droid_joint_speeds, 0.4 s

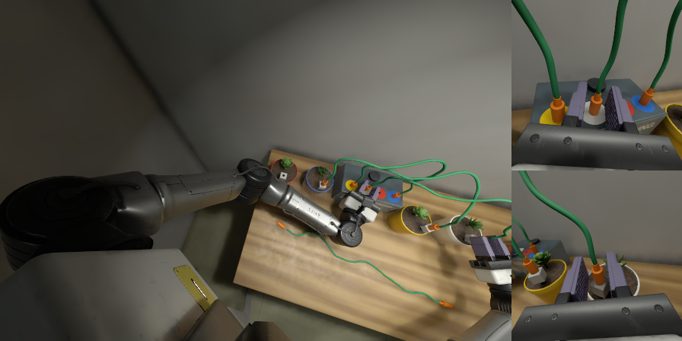R joints 39 27 4 37 110 -73 80, 673 -415 144, 66 75 0, 75 -66 0, 28. L joints 46 -5 -88 67 -45 -84 -79, 582 -98 124, 99 15 1, 15 -99 0, 28. Torso joints 387. Head 45 69. Camera 200 39 730, 26 26 -93, 71 -71 0

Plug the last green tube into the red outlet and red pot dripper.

[-0.25, 0.27, 0.03, 0.50, 0.01, -0.12, 0.40, 0.70, -0.07, 0.19, -0.01, 0.76, 0.08, -0.24, -0.39, 0.70, 0.000, 0.00, 0.00]
